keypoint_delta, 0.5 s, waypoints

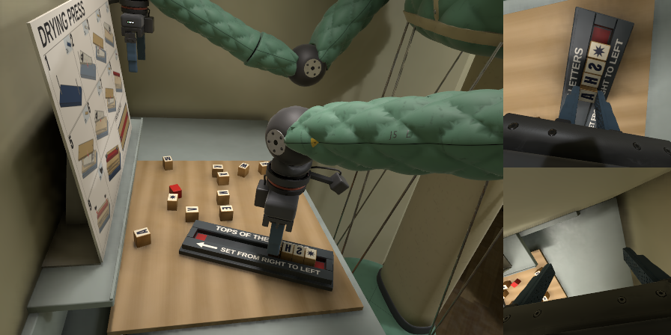R -277 272 958, 0 100 0, -9 0 100, 110. L 90 428 473, 0 100 0, -21 0 -98, 25. Camera 487, 6 51 86, 99 -11 0

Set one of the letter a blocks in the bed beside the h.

R500500500500500500500500500 L502508500497500486503500514
